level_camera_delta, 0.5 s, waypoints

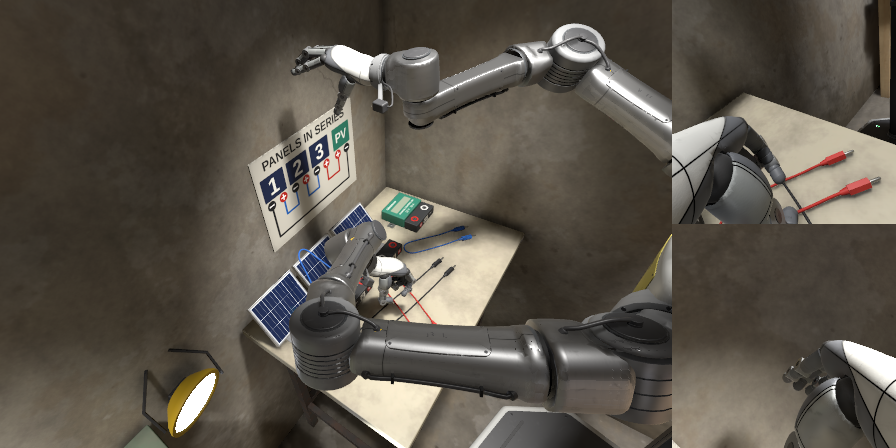R -72 320 807, -60 66 45, -61 -74 28, 104, tips 9 -10 133, 25 112 135, 7 113 135, -11 113 131. L 80 817 609, 9 98 -18, -89 0 -46, 14, tips 16 -29 122, 18 -72 124, 7 -47 80, -11 -44 71. Base. Camera 915, -7 66 75, 99 10 0

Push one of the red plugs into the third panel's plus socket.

R500500500500500500500t500500500i500500500r500500500 L534519486470513487499t500500500i500500500m500500500r500500500 B500500500
